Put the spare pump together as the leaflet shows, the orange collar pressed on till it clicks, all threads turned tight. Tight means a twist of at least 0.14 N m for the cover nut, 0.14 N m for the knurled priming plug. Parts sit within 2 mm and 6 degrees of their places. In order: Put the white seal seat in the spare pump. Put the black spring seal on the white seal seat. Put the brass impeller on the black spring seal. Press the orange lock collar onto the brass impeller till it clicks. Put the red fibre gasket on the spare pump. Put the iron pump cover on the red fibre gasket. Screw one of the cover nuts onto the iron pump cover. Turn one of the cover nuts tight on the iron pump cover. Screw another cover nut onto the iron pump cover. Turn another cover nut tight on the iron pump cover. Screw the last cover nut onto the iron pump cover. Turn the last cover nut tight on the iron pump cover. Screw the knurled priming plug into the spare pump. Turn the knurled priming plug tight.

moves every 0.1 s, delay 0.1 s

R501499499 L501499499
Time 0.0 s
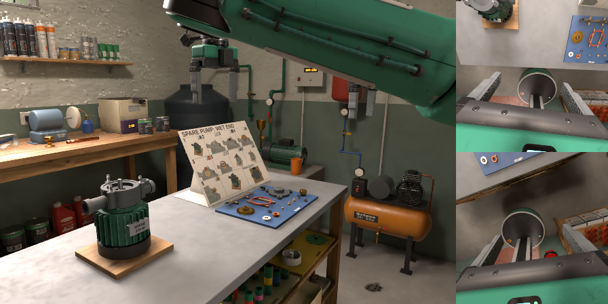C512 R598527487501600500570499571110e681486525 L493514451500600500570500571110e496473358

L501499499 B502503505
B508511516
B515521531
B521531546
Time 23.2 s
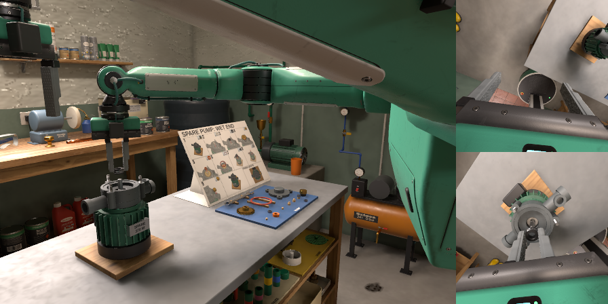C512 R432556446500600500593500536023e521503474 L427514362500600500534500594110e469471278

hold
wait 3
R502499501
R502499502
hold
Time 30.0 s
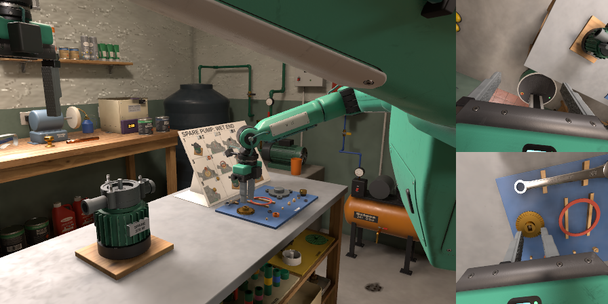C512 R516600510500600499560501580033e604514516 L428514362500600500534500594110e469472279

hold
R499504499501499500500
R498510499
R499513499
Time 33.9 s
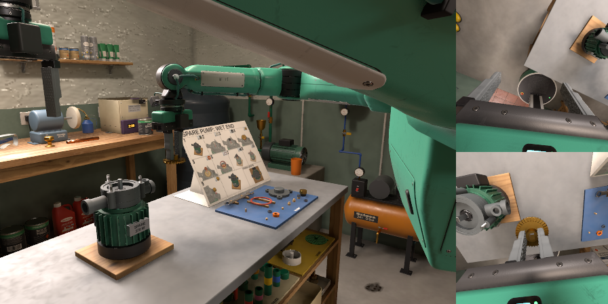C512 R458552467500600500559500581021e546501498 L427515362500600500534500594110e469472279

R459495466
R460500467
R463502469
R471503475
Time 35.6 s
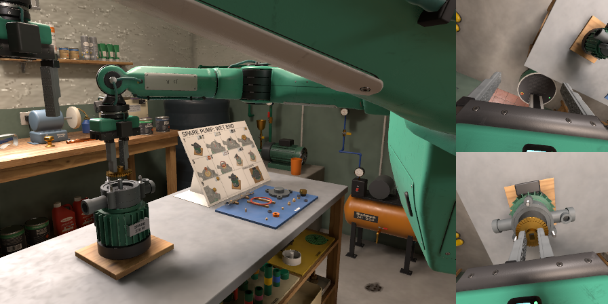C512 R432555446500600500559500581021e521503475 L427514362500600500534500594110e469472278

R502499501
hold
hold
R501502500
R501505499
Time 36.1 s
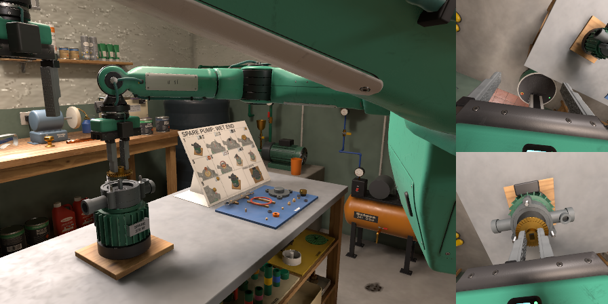C512 R432556447500600500559500581021e521503475 L427514362500600500534500594110e469472279

R502504499
hold
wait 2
R501500500
R501502501
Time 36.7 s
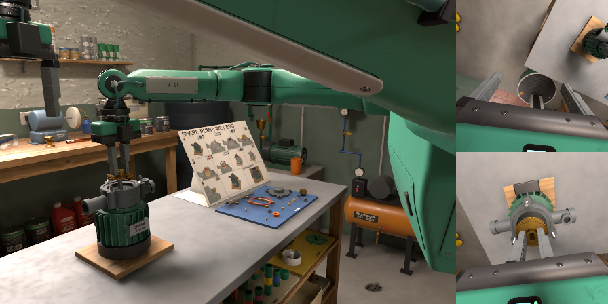C512 R432557447500600500559500581021e521504475 L427514362500600500534500594110e469472279

R501504501
R501504500
R501504500
R501505500500501500500
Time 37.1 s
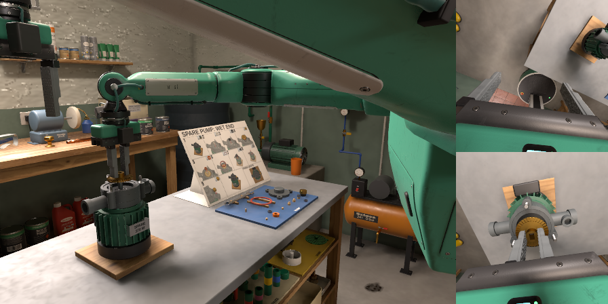C512 R432559447500600500559500581021e521505475 L427514362500600500534500594110e469472278

R501505500
R502504500
R502504500
R502505500
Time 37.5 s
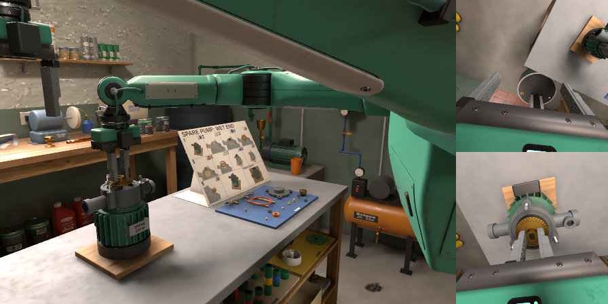C512 R432562447500600500560500580021e521506475 L427514362500600500534500594110e469472279

R501505500
R501504500
R502503500500500500510
R502502500500500500509
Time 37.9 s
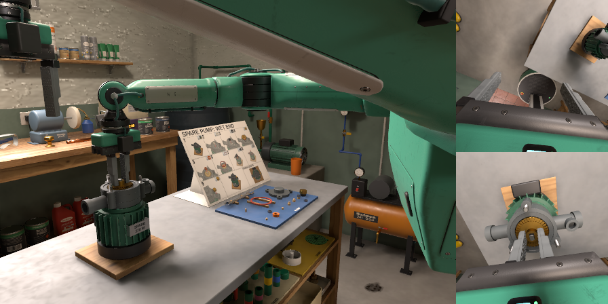C512 R432565447500600500560500580023e521507475 L427514362500600500534500594110e469472279

hold
R501499500
hold
hold
R501497500
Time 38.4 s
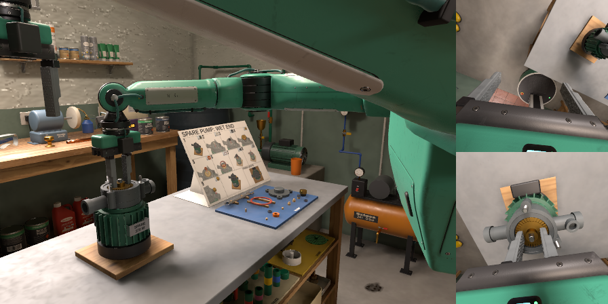C512 R432565447501600500560499580030e521508474 L427514362500600500534500594110e469472279

R501490500
R502481500
R507469502
R514464506
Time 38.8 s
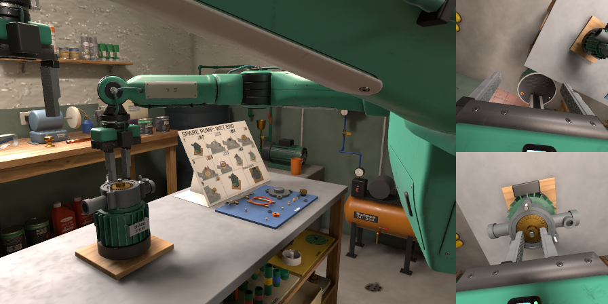C512 R433558447501600500560499580030e522504475 L427514362501600500534500594110e469472279

R528473514500501500500
R541490521500502500500
R547501525500504500500
R549506525500505500503
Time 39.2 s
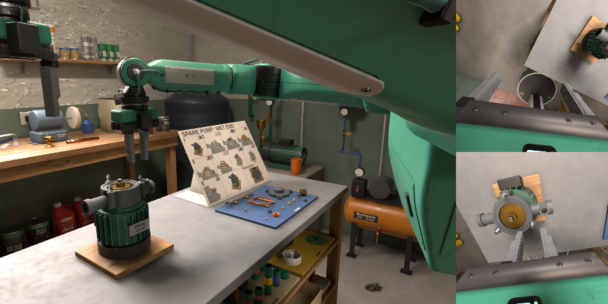C512 R448551455500600501562500578030e535501490 L427514362500600500534500594110e469472278

R548511524499506499500
R546514523499507499500
R546518523500507499500
R545521523500506499500e540507524
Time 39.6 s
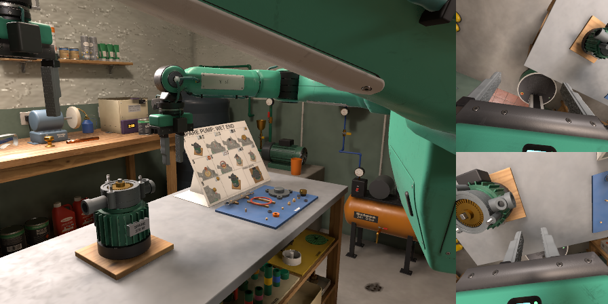C512 R468557465500600500570500572033e553505503 L427514362500600500534500594110e469472279

R544522522500506500500
R544522521500507500500
R543523521500507499500
R542523521500507499500
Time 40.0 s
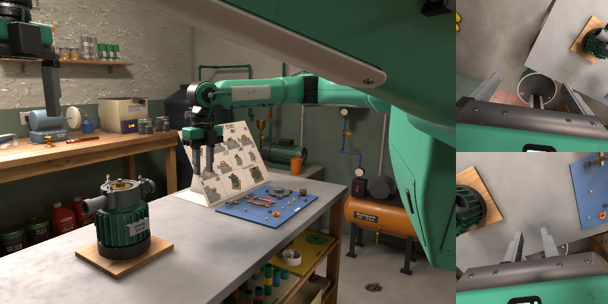C512 R490569476500600500577500564033e573508512 L428514362500600500534500594110e469471278

R542523521499506500500
R543522521500506500500
R543521521500506500500
R543522521500507500500
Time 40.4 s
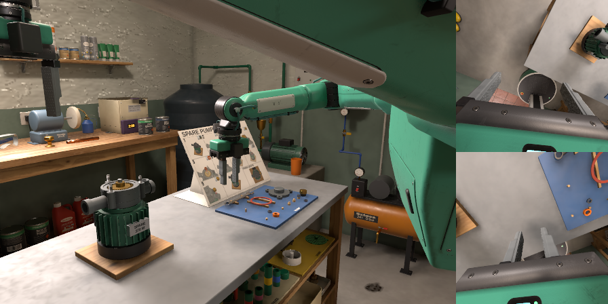C512 R506578484500600500582500557033e593511516 L428514362500600500534500594110e469471279

R543523521500507500500
R543523521500506500500
R543523521500506500500
R541522520500507500500
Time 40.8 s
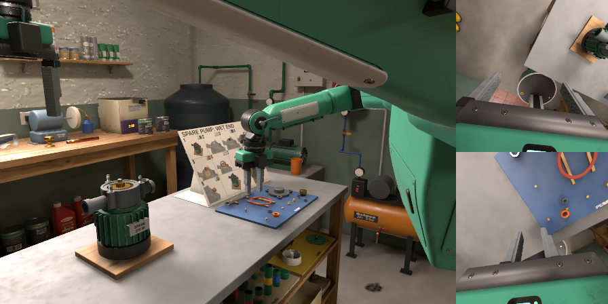C512 R525588494499600500587500549033e613511516 L428514362500600500534500594110e469471279

R538523519500507500500
R533524516500506500500
R523520511500504500500
R514514506500502500500
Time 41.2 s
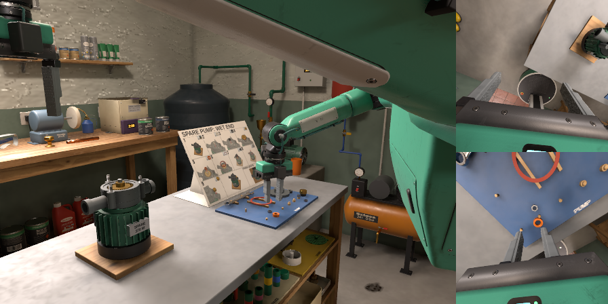C512 R539598501499600500591501541033e625510514 L428514362500600500534500594110e469471279

R507507502
hold
hold
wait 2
R499499498
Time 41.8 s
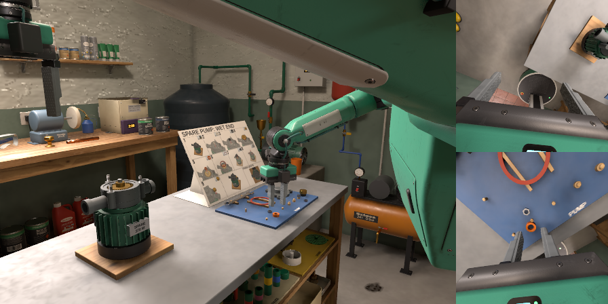C512 R541601501499600500592501540033e626510514 L428514362500600500534500594110e469471279

R499499497
hold
R500498499
hold
hold
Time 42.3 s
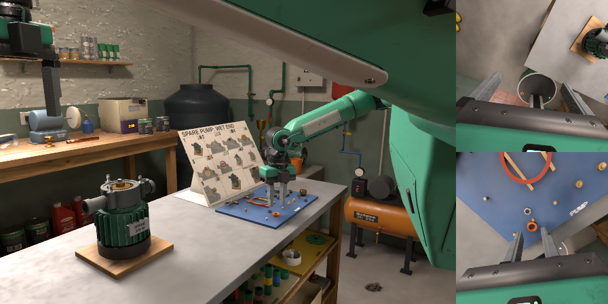C512 R540600501499600500592501540033e625510514 L428514362500600500534500594110e469471279

R501506499
R501513499501501499500
R500517499
R500517499500500500500
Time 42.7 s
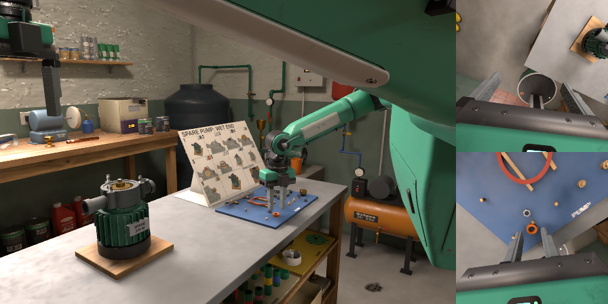C512 R540605501500600500592499539033e623511514 L428514362500600500534500594110e469471279

R501513499
R501507499
R501502499
hold
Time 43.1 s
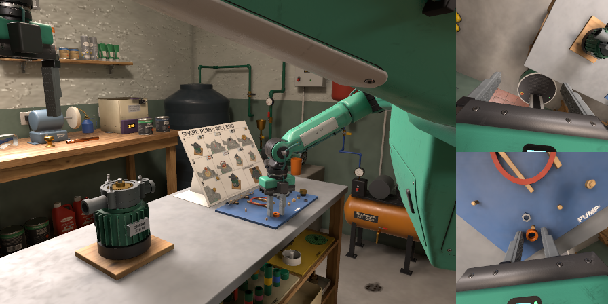C512 R540610501500600500592500540033e622512515 L428514362500600500534500594110e469471279

R501499499500500500467
hold
hold
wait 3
R500490499
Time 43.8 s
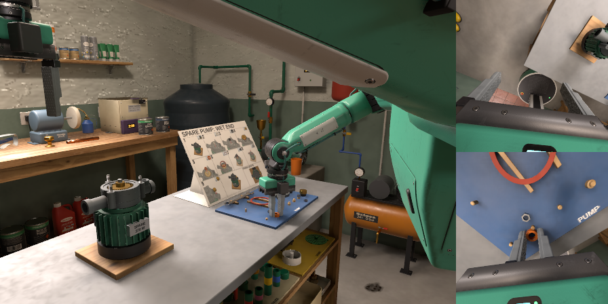C512 R540610501500600500592500540020e622512514 L428514362500600500534500594110e469471279

R499479498
R493468495
R485461491
R473463485e477499504
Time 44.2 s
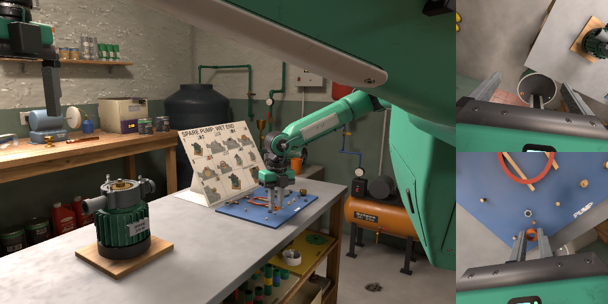C512 R537597500500600500592500540020e623510514 L428514362500600500534500594110e469471279

R464469479e463501505
R459471477e458500505
R459472477e457501503
R460472477500501500500
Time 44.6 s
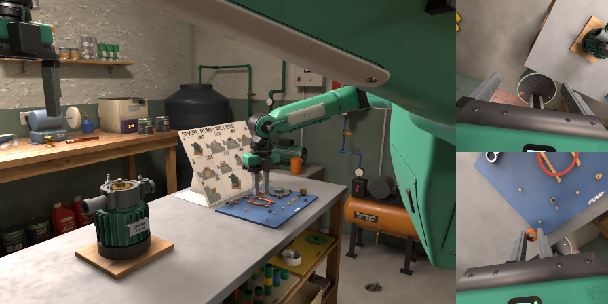C512 R521586492500600500592500540020e606510516 L427515362500600500534500594110e469471279

R460472477
R460471477
R459471477
R459472478
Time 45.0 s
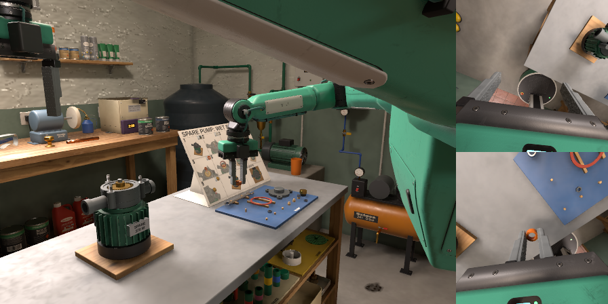C512 R503574483500600500592500539020e587510515 L428514362500600500534500594110e469471279

R459472477
R459472477
R458472476501501500500e451488484
R457475476
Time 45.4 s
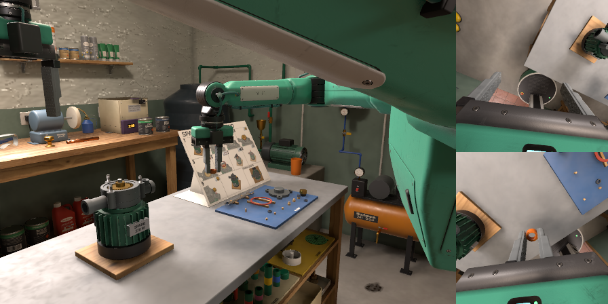C512 R484562473501600500592500538020e567506510 L428514362500600500534500594110e469471279

R457480476
R455485476500500501500
R454488475
R454493475500501501500
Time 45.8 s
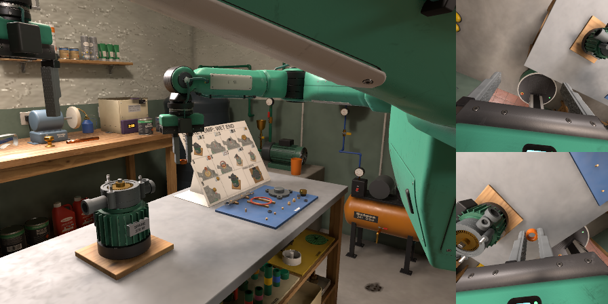C512 R464554463501600500593499538020e547503499 L427514362500600500534500594110e469471279

R453497474
R454500475
R457502476
R466503481
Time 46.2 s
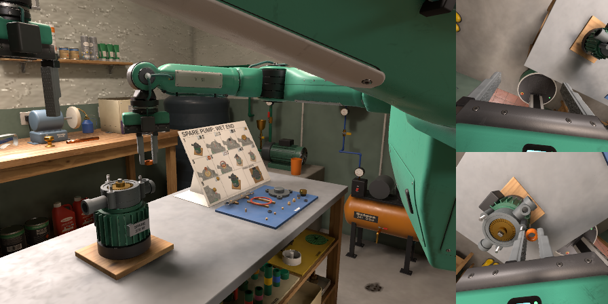C512 R444553452501600500593499537020e528502484 L427514362500600500534500594110e469471278

R475504487
R485504493500501501500
R492504496
R496505498
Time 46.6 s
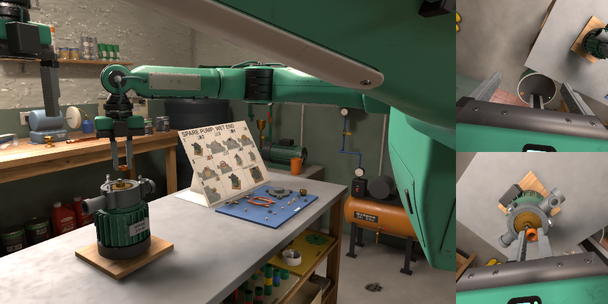C512 R433555447501600500593499536020e522503475 L427514362500600500534500594110e469471278

R497505498
R499503499
hold
hold
